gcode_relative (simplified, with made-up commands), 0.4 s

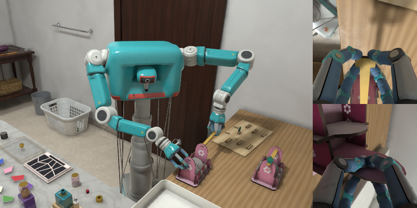R 547 96 86, 67 57 -47, 71 -31 63, 2, tips 0 -7 122, 8 0 123, 0 8 123, -8 0 123. L 351 336 123, 0 -3 -100, 3 100 -3, 17, tips 0 15 121, 14 0 122, 0 -16 123, -17 0 122. Base. Camera 1455 -329 853, -87 25 -42, 26 97 4

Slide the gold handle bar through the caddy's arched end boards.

T1 G91 G1 X0.0 Y-0.7 Z-0.7 A0.3 B0.1 C-0.1 S0.0
T2 G91 G1 X28.0 Y-32.3 Z0.9 A0.0 B0.0 C0.0 S2.8
